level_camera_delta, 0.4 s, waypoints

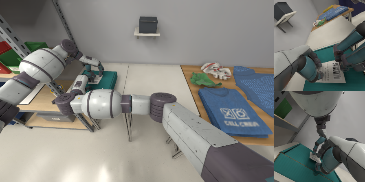R -327 491 507, 5 76 64, 7 -65 76, 22, tips 22 37 153, 30 79 155, 6 80 155. L -312 504 625, 0 100 1, -95 0 -32, 18, tips 21 -39 153, 29 -76 155, 6 -77 154. Base. Head 0 48. Camera 585, 0 74 67, 100 0 0

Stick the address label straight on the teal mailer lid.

R496504474505499499496t500503500i500497500m500499500 L499505500500500501501t500500500i500498501m500500500 B500500500
